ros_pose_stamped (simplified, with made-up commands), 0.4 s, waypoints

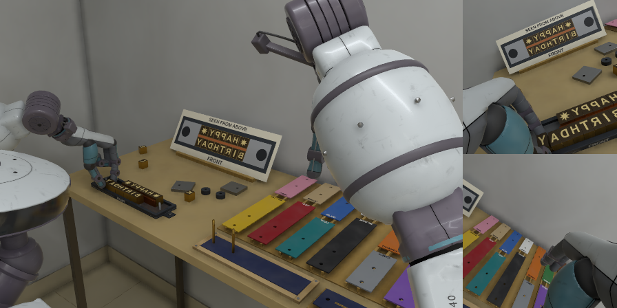R 651 -320 286, 0 0 -100, 100 0 0, 119, tips 21 -14 152, 30 130 154, 6 130 155. L 649 348 33, 6 -18 -98, -99 -10 -4, 8, tips 21 -37 153, 24 -76 155, 9 -55 80. Base. Camera 24 -616 562, 71 59 -38, 64 -77 1
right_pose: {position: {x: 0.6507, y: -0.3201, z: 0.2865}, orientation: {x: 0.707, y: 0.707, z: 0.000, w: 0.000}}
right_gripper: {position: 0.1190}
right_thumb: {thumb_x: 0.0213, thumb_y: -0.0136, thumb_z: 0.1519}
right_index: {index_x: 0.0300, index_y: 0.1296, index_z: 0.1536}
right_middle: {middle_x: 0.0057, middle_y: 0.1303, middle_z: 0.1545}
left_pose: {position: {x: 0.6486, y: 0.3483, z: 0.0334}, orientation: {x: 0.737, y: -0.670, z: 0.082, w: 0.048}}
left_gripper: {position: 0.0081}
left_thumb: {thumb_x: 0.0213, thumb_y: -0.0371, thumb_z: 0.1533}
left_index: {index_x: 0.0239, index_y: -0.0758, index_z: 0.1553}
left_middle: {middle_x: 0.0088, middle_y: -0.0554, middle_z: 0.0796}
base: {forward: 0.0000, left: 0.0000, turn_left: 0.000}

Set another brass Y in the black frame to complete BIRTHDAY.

right_pose: {position: {x: 0.6506, y: -0.3203, z: 0.2865}, orientation: {x: 0.707, y: 0.707, z: 0.000, w: 0.000}}
left_pose: {position: {x: 0.6467, y: 0.3341, z: 0.0320}, orientation: {x: 0.736, y: -0.670, z: 0.082, w: 0.047}}
left_gripper: {position: 0.0000}
left_thumb: {thumb_x: 0.0223, thumb_y: -0.0496, thumb_z: 0.1502}
left_index: {index_x: 0.0257, index_y: -0.0644, index_z: 0.1513}
left_middle: {middle_x: 0.0088, middle_y: -0.0554, middle_z: 0.0794}
base: {forward: -0.0001, left: 0.0000, turn_left: 0.000}
